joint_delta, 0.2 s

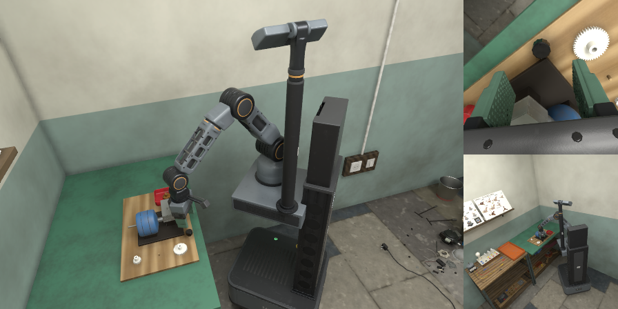R joints -62 29 101 3 51 47, 265 408 111, -5 -1 -100, -23 97 1, 64. Torso joints 488. Base. Camera -269 1034 931, 38 -74 -56, -91 -42 -6

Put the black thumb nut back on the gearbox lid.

R490522522476440490500 B500500500
